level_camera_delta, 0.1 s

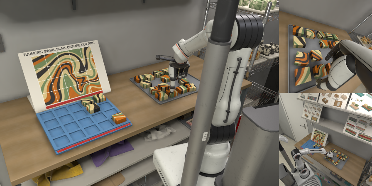R 208 654 1178, -2 100 -1, 13 1 99, 52, tips 21 16 177, 21 117 178, 9 62 105, -14 57 94, -31 55 84. Base. Camera 724, 2 52 86, 100 -4 0

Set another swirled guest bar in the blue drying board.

R504507502501502498500t500500500i500500500m500500499r500500500l500501499 B500500500
